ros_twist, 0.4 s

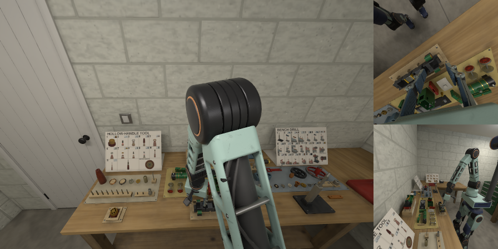R 395 64 94, 15 -8 -98, 32 95 -3, 62. Base. Camera 11 133 759, 88 -3 -48, -3 -100 0

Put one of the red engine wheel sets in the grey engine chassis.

twist: {linear: {x: 0.152, y: 0.038, z: 0.007}, angular: {x: 0.17, y: 0.14, z: -1.45}}
gripper: {position: 0.062}
cmd_vel: {linear: {x: 0.000, y: 0.000}, angular: {z: 0.000}}
